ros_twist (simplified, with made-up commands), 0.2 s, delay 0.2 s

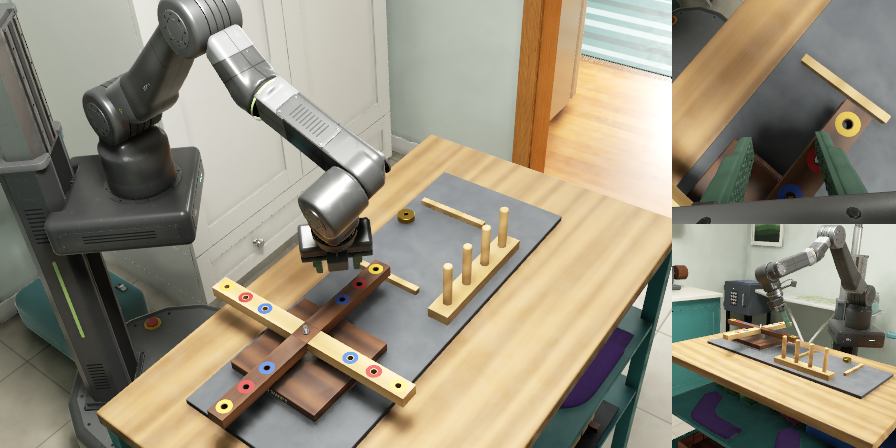R 466 -424 125, -1 44 -90, 100 3 1, 51. Camera 486 -1423 1013, -1 78 -63, 100 -4 -8

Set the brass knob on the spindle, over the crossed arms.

twist: {linear: {x: 0.121, y: 0.182, z: 0.004}, angular: {x: -0.34, y: -0.13, z: 1.05}}
gripper: {position: 0.051}
